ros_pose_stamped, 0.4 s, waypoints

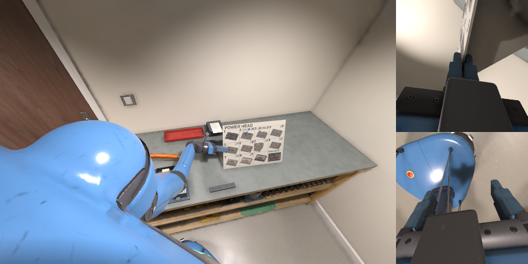R 140 -221 737, 0 0 -100, -9 -100 0, 94. L 650 287 949, 67 -73 -15, 58 64 -50, 7. Base. Head 40 45. Camera 93 52 1683, 54 45 -71, 64 -77 0
right_pose: {position: {x: 0.1404, y: -0.2211, z: 0.7369}, orientation: {x: -0.999, y: 0.043, z: -0.001, w: 0.001}}
right_gripper: {position: 0.0940}
left_pose: {position: {x: 0.6503, y: 0.2872, z: 0.9491}, orientation: {x: 0.112, y: 0.750, z: -0.409, w: 0.508}}
left_gripper: {position: 0.0070}
base: {forward: 0.0000, left: 0.0000, turn_left: 0.000}
head: {pan: 0.699, tilt: 0.786}

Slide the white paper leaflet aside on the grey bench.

right_pose: {position: {x: 0.1405, y: -0.2209, z: 0.7367}, orientation: {x: -0.999, y: 0.043, z: -0.001, w: 0.001}}
left_pose: {position: {x: 0.6550, y: 0.2824, z: 0.9488}, orientation: {x: 0.113, y: 0.751, z: -0.408, w: 0.508}}
left_gripper: {position: 0.0450}
head: {pan: 0.697, tilt: 0.786}
